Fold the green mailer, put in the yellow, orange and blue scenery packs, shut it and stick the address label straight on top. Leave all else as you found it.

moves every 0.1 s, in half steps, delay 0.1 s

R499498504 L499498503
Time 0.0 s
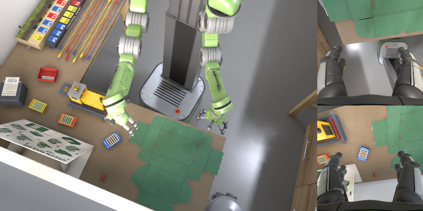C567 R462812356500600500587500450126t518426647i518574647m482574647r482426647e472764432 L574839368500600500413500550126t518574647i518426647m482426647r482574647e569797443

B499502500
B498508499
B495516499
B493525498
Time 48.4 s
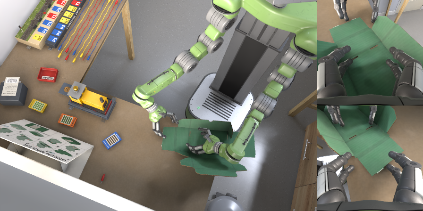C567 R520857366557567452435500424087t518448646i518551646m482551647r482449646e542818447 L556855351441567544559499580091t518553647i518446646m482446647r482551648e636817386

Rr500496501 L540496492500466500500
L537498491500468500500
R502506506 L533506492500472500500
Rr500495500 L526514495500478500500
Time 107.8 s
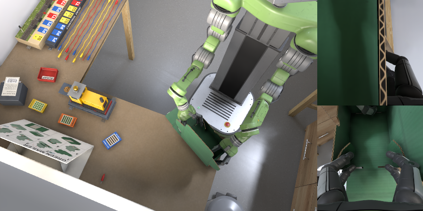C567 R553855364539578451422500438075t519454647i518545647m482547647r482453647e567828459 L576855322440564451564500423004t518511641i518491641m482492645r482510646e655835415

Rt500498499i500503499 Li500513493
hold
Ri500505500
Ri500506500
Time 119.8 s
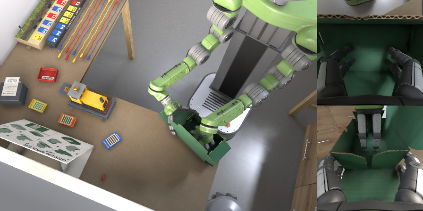C567 R542857372564539434428500431126t519418641i518583642m482580643r482420643e561826463 L562859351499600500569500427078t518547646i518453647m482453647r482547647e623808396

R503502497488500490500r500499500 L505516502
R503500497494500494500t500500501 L501494504498500501500
R502500499 L498464507497500503500
L499426504493500509500
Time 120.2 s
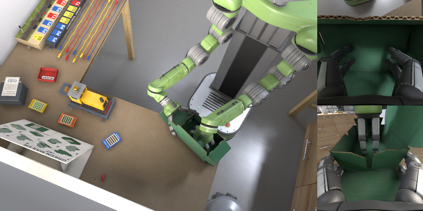C567 R543857371567528431428500431126t519416641i518583642m482580643r482419642e560827463 L562859351499600499569500427077t518547646i518453647m482453647r482548647e624808397

L508400499488500513500i500500499r500499499
L519394493486500516500
L527398482490500519500r500499499
L545424458502500523500i500499500e534488481
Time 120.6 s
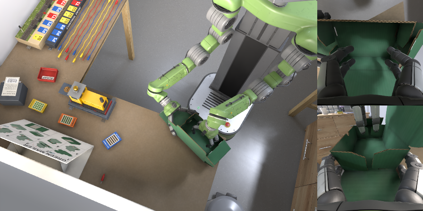C567 R543857371567528431428500431126t519416641i518583641m482580643r482419643e560827463 L564839350489599491569501427077t518547646i518454647m482453647r482547647e627803399

L567452433514502527500e543496459
L581474418524504532500e550498444
L583482417529504534500
L571502432537504533500
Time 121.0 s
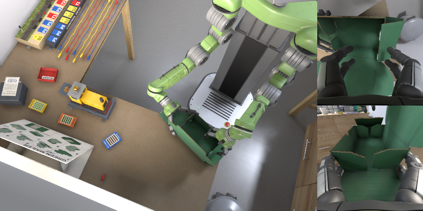C567 R543857371567528431428500431126t519416641i518583641m482580643r482419643e560828463 L574830339472596500566519427078t518547646i518453647m482453647r482547646e636802393

L556520448542506534500
L540536462546508534500
R501500502 L528548473548508532500
Re499498498 L514558486542506527500e514520440
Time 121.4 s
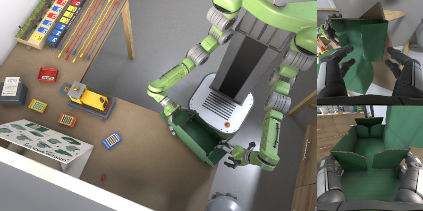C567 R543857371566528431428500431126t519416641i518583641m482580643r482419643e560828463 L586834327449580532552558438078t518547646i518453647m482453647r482547646e644798380

L502568499534504524500
L498552507520502514500
L498520507
L499500504500500500500
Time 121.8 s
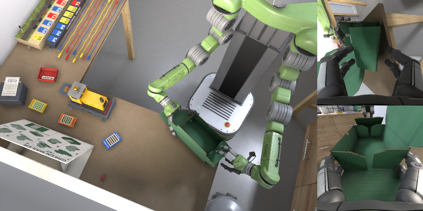C567 R543857371566528431428500431126t519416641i518583641m482580643r482419643e560828463 L586845326441564549541577451078t518547646i518453647m482453647r482547646e646802370

hold
hold
L501500502
hold
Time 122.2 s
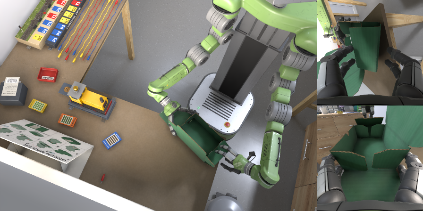C567 R543857371567528431428500431126t519416641i518583641m482580643r482419643e560828463 L586845327441564549542576451078t518547646i518453647m482453647r482547646e646802370

hold
R501498504
hold
hold
hold
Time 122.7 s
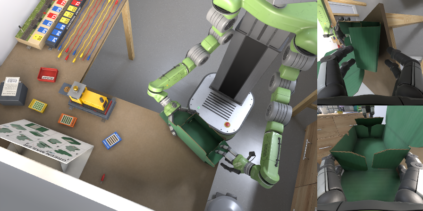C567 R543857371567528431428500431126t519416641i518583641m482580643r482419643e560828463 L586845327441564549542576451078t518547646i518453647m482453647r482547646e646802370

Rt500503501i500496502m500499501r500502501e497498499 L484498514507502502500e492504495
Rt500506502i500491504m500493503r500508503e497496499 L469496526513504502500e481506494
R501500502t499507503i500488505m500490504r500510504 L462496535509506495500e475504502
Rm500488504r500512504 L462498537500506487500
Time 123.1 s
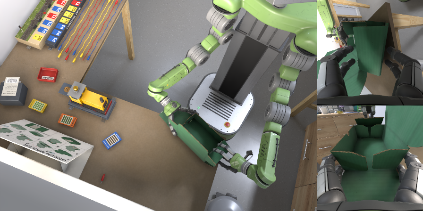C567 R543857371566528431428500431126t519419642i518581642m482577644r482422644e560827463 L582845330442561554540579454078t518547646i518453647m482453647r482547646e644803369

Rt500505502m500486504r500514505 L465510534495504485500
Rt500503501i500498501m500489504r500512504 L473522527492502484500
Rt500501501i500501500m500494503r500507503 L487522517
Rt500499500i500502500m500497502r500504502 L495510508497500497500t501500501r500499501
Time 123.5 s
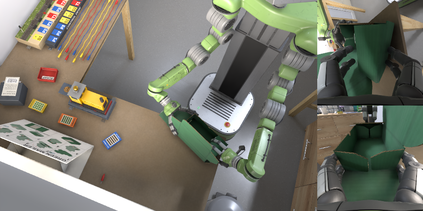C567 R543857372566528431428500431126t518422644i518576644m482576645r482423644e560827463 L576848336450569552548572450079t518548646i518453647m482453647r482548646e640804373

Rt500499500i500502499m500498501r500502501 Lr500498501
Rt500499499i500502499m500499500r500501500
Rm500500499r500501500 L501498502t500499500
Ri500501500r500499500 Lt500498500i500502500m500502500
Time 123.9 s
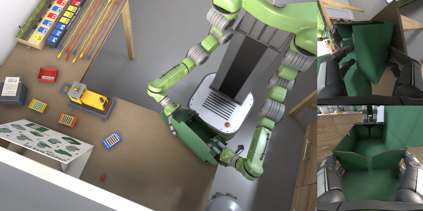C567 R543857372567528431428500431126t518420643i518580643m482577645r482422644e560827463 L576848336450570552548572450079t519548647i518453647m482453647r482548647e639805374

Rt500500501m500501500 Lt500495500i500508500m500508500r500493500
Lt500494500i500510500m500509500r500491500
Rt500501501i500498501m500501500r500500499 Lt500493499i500509499m500508499r500490499
Lt500494499m500506499
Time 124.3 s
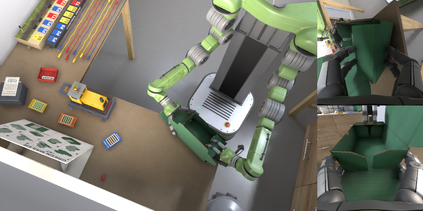C567 R543857372567528431428500431126t518418642i518583642m482579644r482421644e560827463 L576848336450570552548572450070t519545647i518459647m482459647r482545647e639805374

Rr500499499 Lt500494500i500504500r500493500
Rt500501500 Lm500503500r500494500
Ri500497501 Lt500497500i500501500m500501500r500496500
Rt500502501i500495502m500498501r500502501 Lt500499500i500499500m500499500r500498500
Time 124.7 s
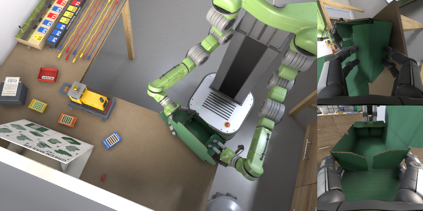C567 R543857372567528431428500431126t518418642i518583642m482579644r482420643e560827463 L576848336450570552548572450059t519539647i518464646m482465646r482540647e639805374

Rt500504502i500492504m500495502r500505503 L499498503t500498500i500500499m500500501r500497500
Rt500507503i500489505m500490503r500509504 L488490491501494508500t500495499i500505499m500505499r500492499
Rt500505502i500493503m500489504r500510504 L477480478502486518500t500492499i500508499m500508499r500490499
Ri500498501m500492503r500507503e500508500 L475484479490478519500i500507500m500507499r500490499e504506492
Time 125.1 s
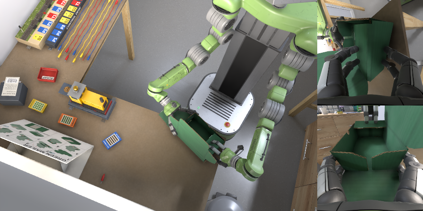C567 R543857372566528430428500431126t518420643i518579644m482577644r482423645e560827463 L574847334447568551547573451055t519538646i518467645m482467646r482536646e639805373

Rt500501500m500494502r500504501 L481496488474470511500t499492500i500505500m500505500
Rt500499500i500499500m500496502r500501500 L489504500463468509500t499493500
Ri500499500m500498501r500498499 L496504506458468509500
Rt500499500i500499500m500499501r500497499 L498504505458470509500t500491498i500506499m500505499r500495499
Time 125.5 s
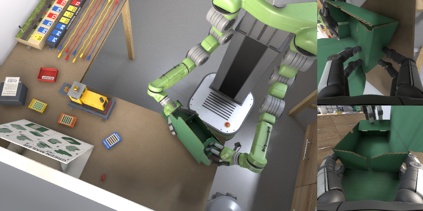C567 R542857372566528430427500432126t518420643i518581642m482578644r482425645e561828464 L571847331434570527551568447047t518535647i518472646m482473646r482529646e643812382

Ri500500501r500497499 L501506504460474508500i500506499
Rm500499500r500497499 L503504503472482506500t500492499i500506499m500505499r500495499
Ri500499501m500499500 Lr500496500
Rt500501500m500501500 Lt500494500i500504500m500503500
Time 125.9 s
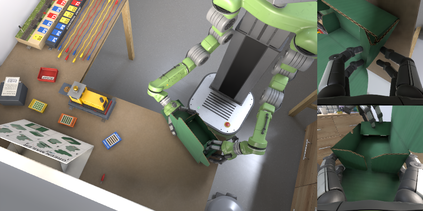C567 R543857372566528430427500431126t518418642i518583642m482579644r482422644e560828464 L571848331429570501557558441038t518530646i518476645m482477645r482524645e649822397

Rr500499499 L500500500500500500500t500494499m500503500r500497500
Lt500493499i499504500
Ri500496501 Lt500495499i499502500m500500501r500500501
Rt500502501i500496502m500496501r500501501 L499498504t500496500i499499501m500498501r500503501
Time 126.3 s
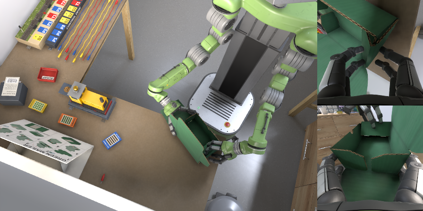C567 R543857372566528430428500431126t518418642i518584641m482580643r482421643e560828464 L571848330429570500557557441034t518528646i518478645m482480645r482521645e649822398

Rt500503502i500494503m500492503r500505502 Lt500497500i499498501m500497501r500504501
Rt500508504i500485506m500478507r500516506 L501498504496498501500t500491498i499508498m500506498r500495498
Rt500518506i500470509m500463508r500532507 L502502506488494502500i499509497m500508498r500493498
Rt500526507i500459508m500450506r500546506 L503506508478490499500t500489498i499510497m500508498r500492498
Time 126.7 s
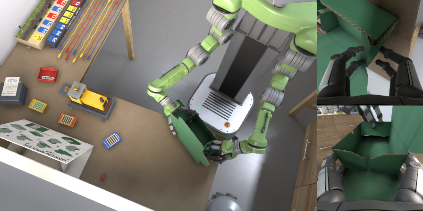C567 R543857372566528430427500431126t518421644i518577644m482574646r482425645e560828464 L571848330429570498557556440033t518528647i518479646m482480645r482520645e649823398

Rt500517505i500474506m500460506r500538506 L500508511473490497500t500488497i499507498m500507498r500494499
Rt500510503i500489503m500474505r500520505 L500510511469490492500t500487497i499507498m500508498r500495499
Rt500506502i500496502m500484504r500509503 L501514508466492489500t500487496i499507498m500508497r500495498
Rt500504502i500500501m500491503r500504502 L500514506466494489500t500484496i499509498m500510497r500493498
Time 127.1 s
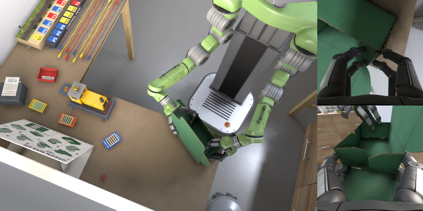C567 R543857372566528431428500431126t518420643i518573645m482571647r482431647e560828464 L572849331432571479564541435025t518526646i518485644m482484644r482513643e652827406

Rt500503501i500502499m500496501r500499500 L502514506466496487500t500484495i499509497m500511496r500493497
Rt500502501i500503499m500499500r500497499 L504516505467496486500t500485496i499508498m500513496r500493498
Rt500501500i500504498m500502499r500495498 L504516505470496487500t500485495i499507498m500516494r500491497
Ri500501500m500504498r500493497 L503518503474498488500t500486496i499506499m500518493r500489497
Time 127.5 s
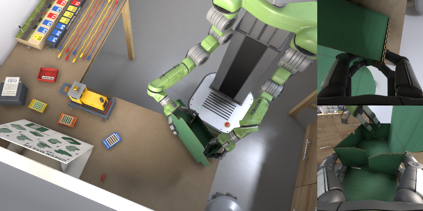C567 R543857372567528431428500431126t518419643i518575645m482572646r482429647e560828463 L572851331439569462568521429010t518518645i518492642m482486644r482509642e654831414

Rt500501500i500501500m500505498r500492497 L505520502480500486500t500487496i499505499m500520492r500488495
L506522500486500486500i499507498m500521491r500486494
Ri500501499 L506524498491498488500t500488495i499510496m499522490r500485492
Rm500502499 L508524497495498491500i499512495m499522489r500483491
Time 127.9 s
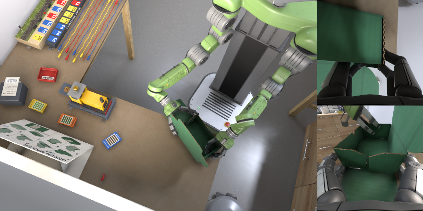C567 R543857372567528431428500431126t518418642i518579644m482577644r482425645e560828463 L572852331444567451569504427004t518513644i518493643m482488644r482508642e655833417

Ri500499501m500500501r500499500 L509524495t500488494i498513494m499523488r500482490
Rt500507503i500493503m500492503r500507502 L511524494i498515493m499524487r500480489
Rt500514506i500481507m500480507r500519506 Lt500486493i500518490m500523488r500483491
Rt500522507i500468508m500468507r500531507 Lt500486493i500519489m500524487r500482490
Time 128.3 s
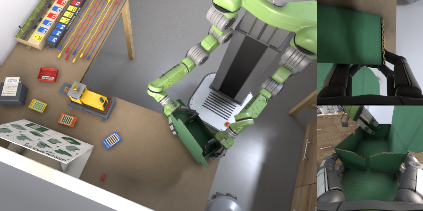C567 R543857372567528431428500431126t518420643i518577644m482574646r482425645e560828463 L573852330446567449569500428004t518512644i518492642m482488644r482508642e655833417

Rt500516506i500479506m500479505r500519505 Lt500485493i500520489m500525487r500481490
Rt500510504i500494502m500491503r500502501 Lt500484492i500520489m500526487r500479489
Rt500511505i500494503m500494502r500500501 Lt500482491i500520489m500527486r500478488
Rt500509504i500498502m500498501r500497501 Lt500481490i500521488m500528485r500477487
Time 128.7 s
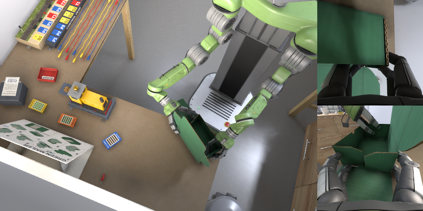C567 R542857372567528431428500430123t518425645i518564649m482563649r482441650e560828463 L573852330446567449569500428003t518513644i518494641m482488643r482508642e655833417

Rt500509502i500498500m500498499r500497499
Rt500507501i500501499m500501499r500495498 Lt500480489i500523487m500530483r500475485
R500500500501502502500t500506501i500502499m500502499r500493497 Lt500479488i500524486m500531482r500474484
R490492514504502505500t500505501i500502499m500502499
